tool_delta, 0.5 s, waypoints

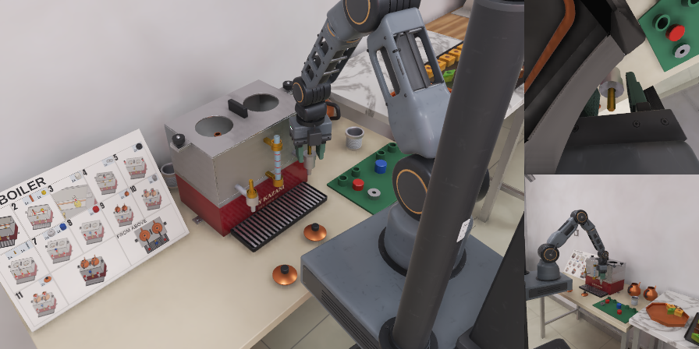R 90 707 944, 0 100 0, 98 0 20, 43. Base. Camera 1604, -3 63 77, 100 5 0

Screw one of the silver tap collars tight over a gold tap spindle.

R500500499499500364500 B500500500
